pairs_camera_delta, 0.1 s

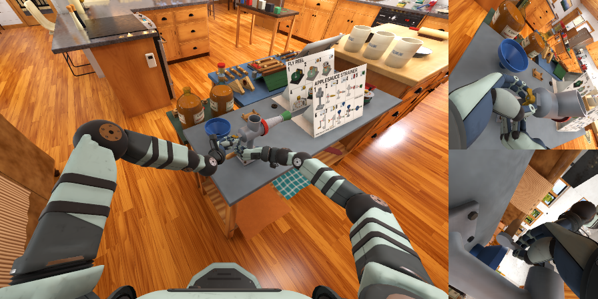R 67 -7 756, -50 -46 73, -86 37 -35, 4, tips 12 31 105, 19 47 105, 5 48 105, -8 37 47. L 47 -42 698, 86 -39 34, 43 17 -88, 27, tips 14 -20 104, 21 -62 105, 5 -57 104, -8 -34 50. Base. Head 0 50. Camera 677, 0 -64 -77

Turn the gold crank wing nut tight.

R: position x=+0 y=+0 z=-1 rotation rx=+0.1 ry=+0.0 rz=-0.1 grip=-4 thumb thumb_x=+2 thumb_y=+18 thumb_z=-7 index index_x=-2 index_y=-12 index_z=-5 middle middle_x=+0 middle_y=-5 middle_z=-2 ring ring_x=+0 ring_y=+0 ring_z=+0 | L: position x=-3 y=+3 z=-2 rotation rx=-4.0 ry=+1.9 rz=-1.6 grip=+18 thumb thumb_x=-2 thumb_y=+9 thumb_z=+1 index index_x=-1 index_y=-7 index_z=+0 middle middle_x=+0 middle_y=-11 middle_z=+0 ring ring_x=+0 ring_y=+0 ring_z=+4 | base forward=+0 left=+0 turn_left=+0.0
